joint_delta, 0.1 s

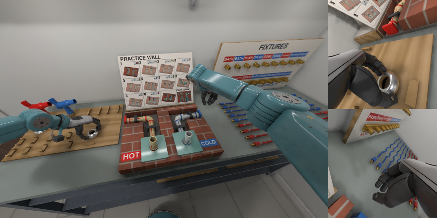R joints 89 15 -84 52 45 -102 107, 646 -252 98, -1 -3 -100, 28 -96 2, 11, tips 16 34 124, 24 60 125, 7 60 125. L joints 82 77 -95 102 85 -34 -6, 491 376 27, 1 1 -100, -87 50 0, 58, tips 15 -10 124, 24 -82 126, 6 -83 126. Torso joints 297. Base. Head 0 43. Camera 155 0 507, 73 0 -68, 0 -100 0

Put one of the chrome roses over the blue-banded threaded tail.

R500500500500500500500501t500500500i500500500m500499500 L497499500493517501486501t500499500i499500500m500500500
